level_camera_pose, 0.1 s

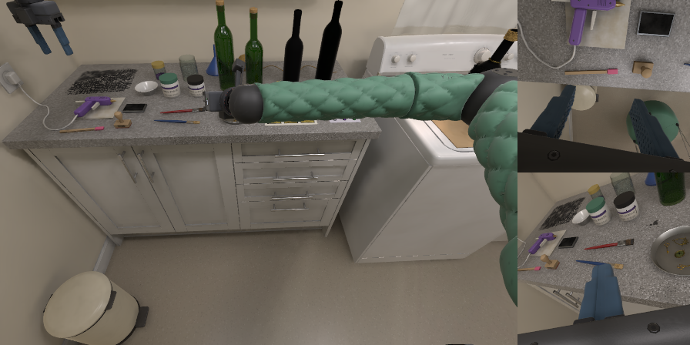R -135 369 627, -54 38 75, 84 25 48, 0. L -613 287 764, 0 100 -5, 99 0 -11, 62. Camera 696, 0 74 67, 100 0 0
R466592407446538575584525548000 L347572441500600495599500489062

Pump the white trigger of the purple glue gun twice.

R454587409443534575581513556000 L342572445499600494599500487062
